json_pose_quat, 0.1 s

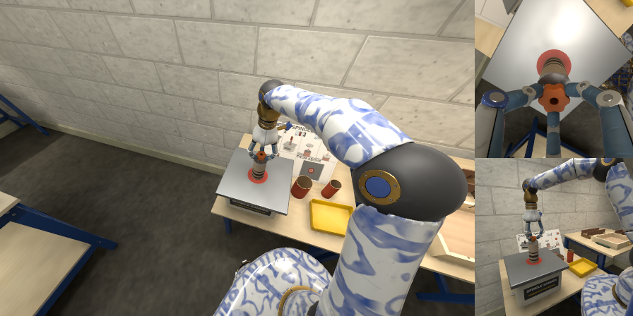R 375 380 334, 0 0 -100, -87 -50 0, 34, tips 0 -24 146, 22 12 146, -23 12 146. Base. Camera 1 200 809, 49 40 -78, 63 -78 0
{"arm": {"position": [0.375, 0.380, 0.334], "rotation": [0.001, 0.866, -0.501, 0.001], "gripper": 0.034, "thumb": [0.000, -0.024, 0.146], "index": [0.022, 0.012, 0.146], "middle": [-0.023, 0.012, 0.146]}, "base": [0.000, 0.000, 0.000]}

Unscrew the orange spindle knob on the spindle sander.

{"arm": {"position": [0.374, 0.380, 0.338], "rotation": [0.002, 0.874, -0.486, 0.002], "gripper": 0.019, "thumb": [0.000, 0.003, 0.131], "index": [-0.013, -0.005, 0.123], "middle": [0.010, -0.007, 0.123]}}
